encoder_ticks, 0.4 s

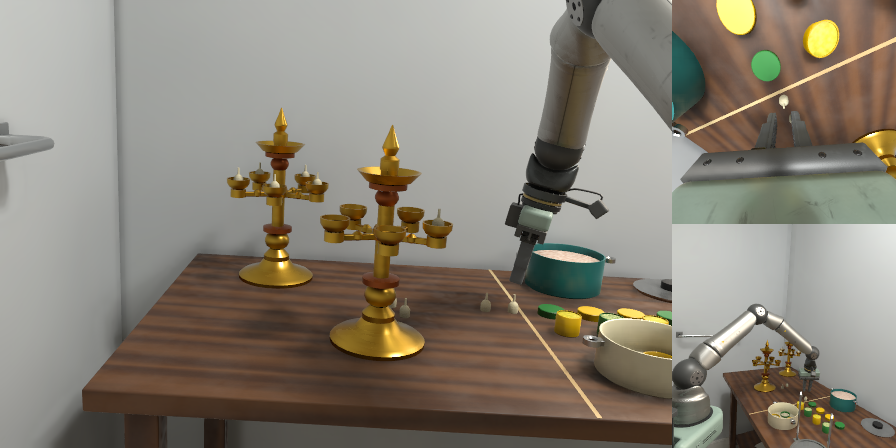R joints 22 48 -29 86 39 53 -92, 523 -368 69, 15 8 -98, -43 90 0, 20. Torso joints 480. Base. Camera -4 566 376, 71 -67 -23, -68 -73 5
2298,2594,1721,3027,2493,2649,1000,20,480,0,0,2048

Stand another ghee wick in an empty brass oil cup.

2308,2619,1739,3030,2505,2619,988,20,480,0,0,2048
